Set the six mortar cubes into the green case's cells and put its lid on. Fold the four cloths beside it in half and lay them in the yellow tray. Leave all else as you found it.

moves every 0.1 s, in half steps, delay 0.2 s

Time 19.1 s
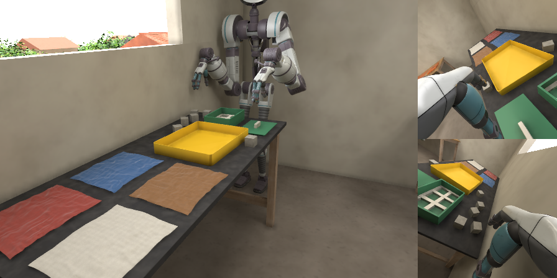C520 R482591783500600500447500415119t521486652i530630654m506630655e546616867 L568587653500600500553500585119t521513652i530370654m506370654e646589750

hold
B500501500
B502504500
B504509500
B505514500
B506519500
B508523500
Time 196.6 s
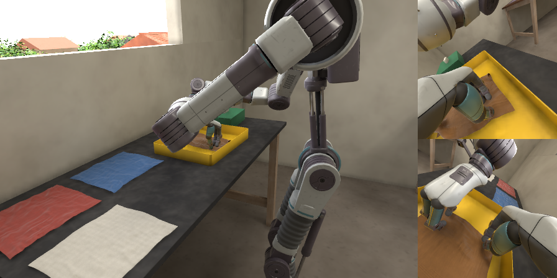C520 R470626620500600500447500415000t521552652i531565655m506563654e589583631 L499635596500600501442501419017t522462653i530424655m506425654e470570465

L500508500t500493499i500505500m500505500
Li500505500m500505500
Lt500494500i500506500m500505500
Rt500502499 Lt500494500i500506500m500505500
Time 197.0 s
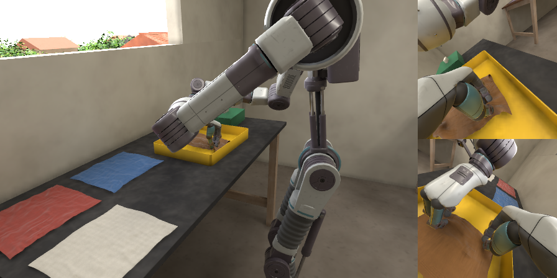C520 R470626620500600500447500415000t521552652i531565655m506563654e589583631 L499635596500600500442500419007t522458654i530430655m506431654e470570465

Lt500494500i500507499m500505500
Lt500494498i500505498m500502499
Lt501483495i499511496m501505498
L498508500t502474491i499517493m501508496
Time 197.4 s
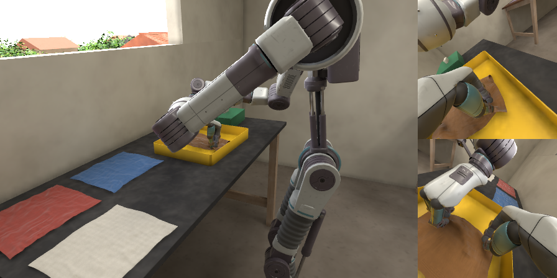C520 R470626620500600500447500415000t521552652i531565655m506563654e589583631 L499635596500600501442501419000t521455654i530434656m506435655e470570465

Lt503471489i499519492m501510495
hold
Lm500508496
hold
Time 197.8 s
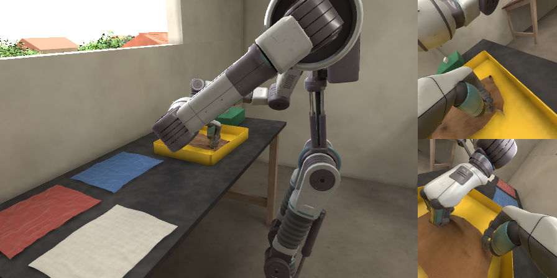C520 R470626620500600500447500415000t520551652i531565655m506563654e589583631 L499635596500600500442500419000t521454654i530436655m506438654e470570465

hold
L500502498
L500496498
L500490500
L500484502
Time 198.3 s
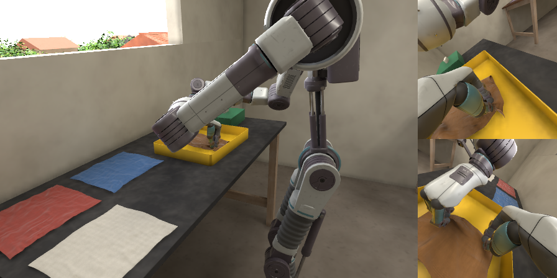C520 R470626620500600500447500415000t520551652i531565655m506563654e589583631 L499635596500600500442500419000t521453654i532436655m505438654e470570465

L502478502
Rt501503500 L503474505
L503472507
L503474507
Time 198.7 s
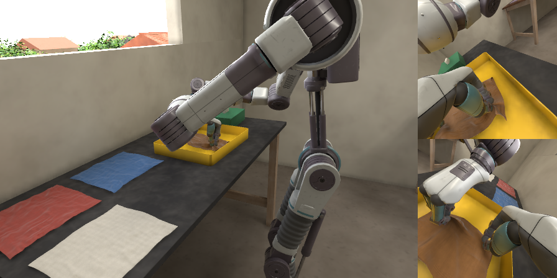C520 R470626621500600500447500415000t520551652i531565655m506563654e589583631 L499631596500600500442500419000t520452654i532437655m505439654e469569465

L503480505
L504484503
hold
hold
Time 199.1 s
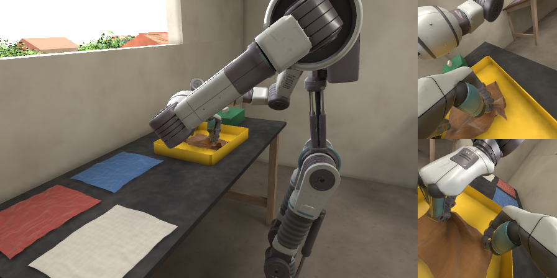C520 R470626621500600500447500415000t521552653i531566655m506563654e589583631 L500626597500600500442500419000t520452654i532437655m505439654e468567466

hold
L500500500
hold
Rt500502499
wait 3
L495512493
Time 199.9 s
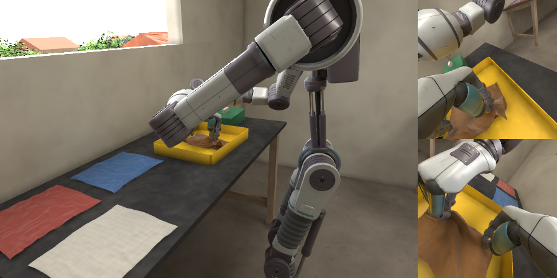C520 R470626621500600500447500415000t520552653i531565655m506563654e589583631 L500625597500600500442500419000t520452654i532437655m505439654e468567467

L491524484
L489532482
L493530486
L495524493
L498518498t504474490i497517493
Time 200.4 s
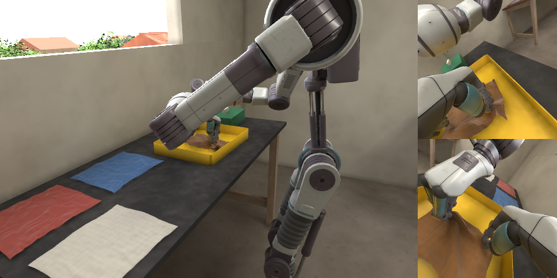C520 R470626621500600500447500415000t520552653i531565655m506563654e589583631 L499629595500600500442500419000t520452654i532437655m505439654e468568464

Rt501498500i500501500m500503500 Lt503482493i497510495m501501498
Rt500491500i500508500m500509500 Lt502497498i498496499m501492500
Rt500487500i500513501m500514501 L500500500t501507500i499488500m500485501
Ri499511500 Lt501510500i500485501m500486501
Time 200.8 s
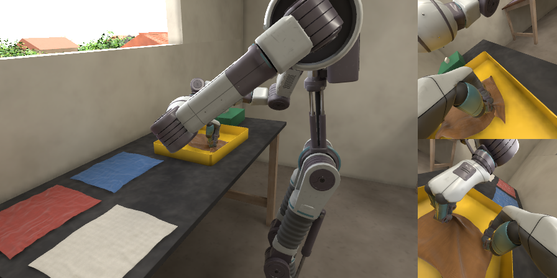C520 R470626621500600500447500415000t520551653i531566655m506564654e589583631 L498633594500600500442500419000t520453654i531437655m505438654e469570463

Lt501511501i500488500
Ri499501500 Lt500505500i500496499m500497500
Lt500501500i500501499
Rt501498501i500501500m500502500 Lt500501500i500501500m500499500
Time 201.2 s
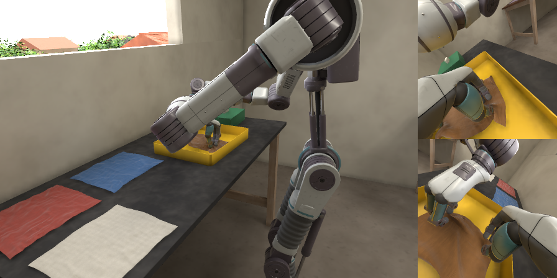C520 R470626621500600500447500415018t520539653i530578655m506577655e589583631 L498633594500600500442500419018t521460653i530422655m506423654e469570463

Rt501495501i500505500m500505500 L500498500t500504500i500496500m500496500
Rt501499501i500501500m500502500 L500496500t500502500i500498500m500498500
Rt500496500i500504500m500503500 L500488500t500504500i500495500m500496500
Rt500495500i500505500m500505500 L500482500t500506500i500495500m500495500
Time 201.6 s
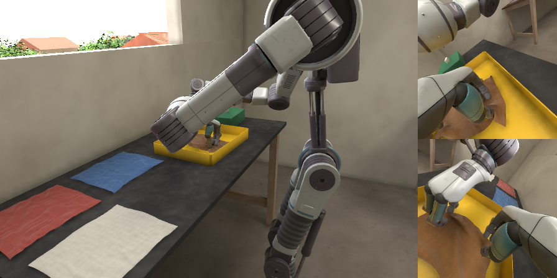C520 R470626621500600500447500415025t521536653i530581655m506581655e589583631 L498633594500600500442500419023t521464653i530420654m506420654e469570463

L500486500t500505500
Li500497500
L500500500
hold
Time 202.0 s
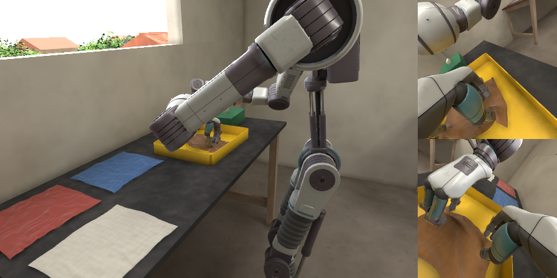C520 R470626621500600500447500415034t521531654i530585655m506585655e589583631 L498630594500600500442500419034t521469653i530415654m506415654e469569463

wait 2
R500492500i500499500m500499500 L500486500t500501500m500499500
R500484500i500500499m500500499 L500470500t500502500i500499500m500498500
R500474500t500498500i500501500m500502500 L501454504t501503500i500498500m500498500e483476503
R504472503t500499500i500501500m500501500 L506450509t501502500
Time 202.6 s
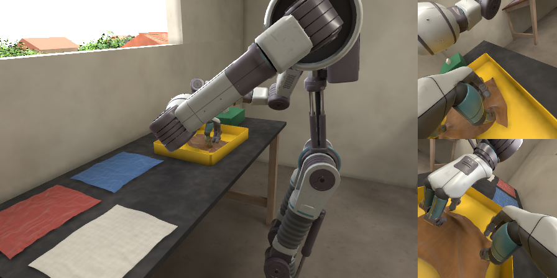C520 R470625620500600500447500415035t521531654i530586655m506586655e589583632 L498629594500600500442500419035t521469653i530414654m506414654e468568463

R511472514500504500500t500497500i500503500m500502500 L515458525i500498500m500499500
R519476528500506500500i500502500 L526474542500502500500
R530482543500506500500 L534484556
R537486552500508500500 L533488558500502500500
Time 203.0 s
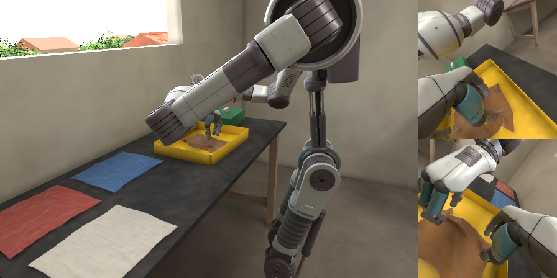C520 R471620622500600500446500416037t521529653i530587655m506587655e590581633 L499619596500600500442500419039t522472653i530412654m506412655e466564466

R535488552500508500500 L531490551
R529490540500506500500 L526492542
R521494529500504500500 L519492530
R515496519 L510494520
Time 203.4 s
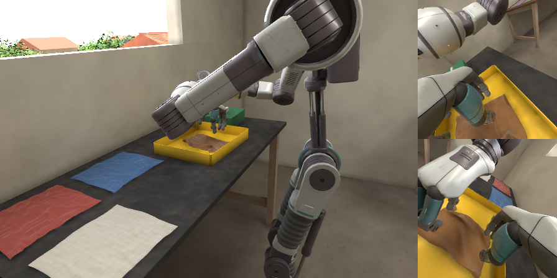C520 R477616630500600500442500418040t521528653i530588655m506588654e598577637 L506617606501600500441500419040t522472653i530412654m506412655e468564478

R506498509500502500500 L506498509
L502500502
L500500500500502500500
hold
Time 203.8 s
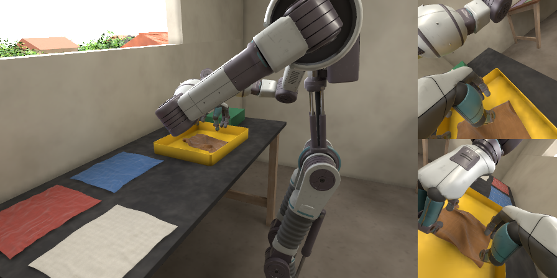C520 R481615636500600500440500420040t521528653i530588655m506588654e601576638 L509615612500600500441500419040t522472653i530412654m506412655e470563483

hold
R502510502 L502510502
R503522505498502502500 L504522503498502502500
R507536505 L507536505
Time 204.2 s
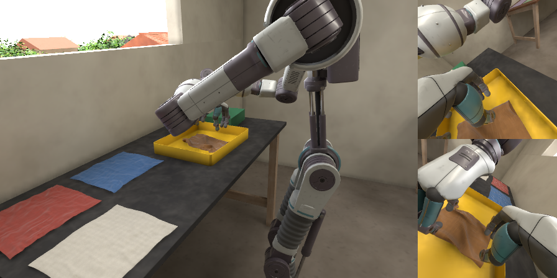C520 R481615636500600500440500420040t521528653i530588655m506588654e601576638 L509615613500600500440500420040t522472653i530412654m506412655e470563483

R507544507498504502500e510518482 L509542508497504504500e509504516
R507550507498504502500 L509546506495504503500
R505550505 L505544505497502504500
R504544503500502502500 L504544503498502502500
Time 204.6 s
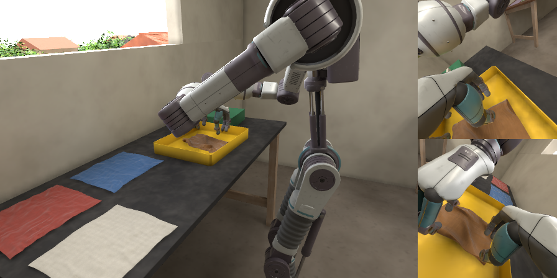C520 R482621637499600499439498421040t521528653i530588655m506588654e603578636 L510621613500600499439499421040t522472653i530412654m506412655e472565486

R502536500 L502534502
R500526500 L500524500
R500518500 L500518498
hold
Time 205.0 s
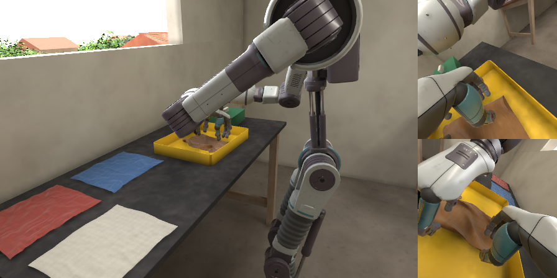C520 R483631638498600497437497422040t521528653i530588655m506588654e604581633 L511631614498600496437496422040t522472653i530412654m506412655e475567488

L500504500
hold
hold
R500502500
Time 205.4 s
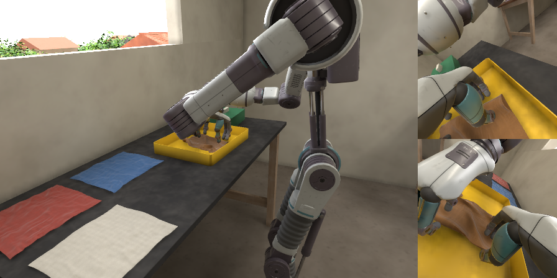C520 R483634638498600497437497422040t521528653i530588655m506588654e604582632 L511633614498600496437496422040t522472653i530412654m506412655e476568488

L500502500
R500504500 L500504500
R500506500 L500506500
R500508500 L500506500
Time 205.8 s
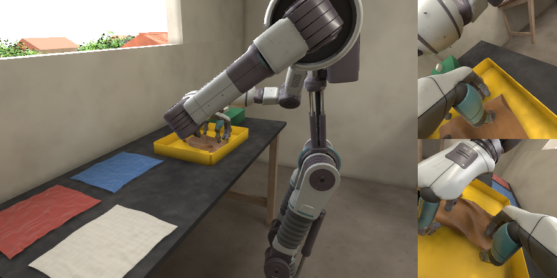C520 R483634638498600497437497422040t521528653i530588655m506588654e604582632 L511633614498600496437496422040t522472653i530412654m506412655e476568488

R500506500 L500506500
R498506500 L500504500
R498506500 L498504500
R500506500 L498506500
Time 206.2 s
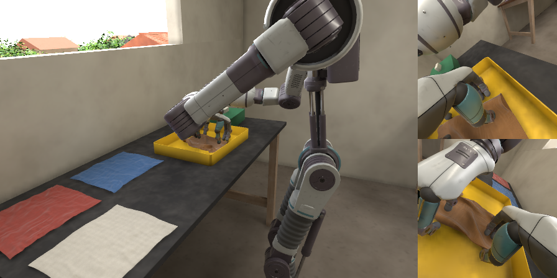C520 R483635638498600497437497422040t521528653i530588655m506588654e604582632 L511635614498600496437496422040t522472653i530412654m506412655e476568488

L498508500
hold
L498506500500500502500i500500501
Rt501500500 Lm500499500
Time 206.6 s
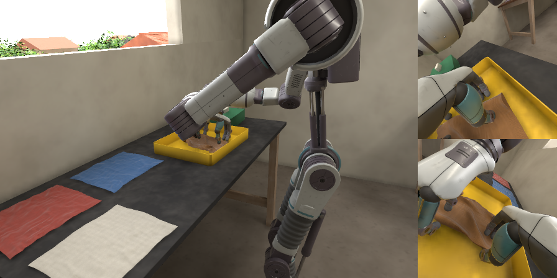C520 R483636638498600498437497422040t521528653i530588655m506588654e604582632 L512635614498600497437496422039t522472653i530412654m506412654e476569488

hold
hold
Li500498500
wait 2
Rt501499500 Li500498501
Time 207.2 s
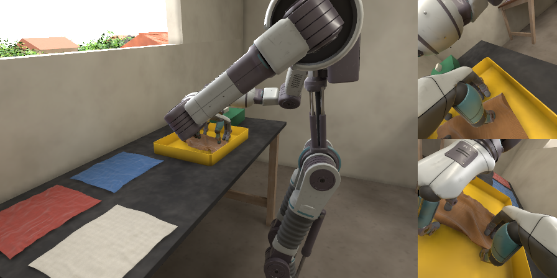C520 R483636638498600498437497422040t521528653i530588655m506588654e604582632 L512635614498600497437497422039t522472653i530413655m506412654e476569487

L498506500i500497501
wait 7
Li500497500
hold
hold
hold
hold
hold
Li500499501
hold
Rt501500501
hold
hold
Li500499500
hold
hold
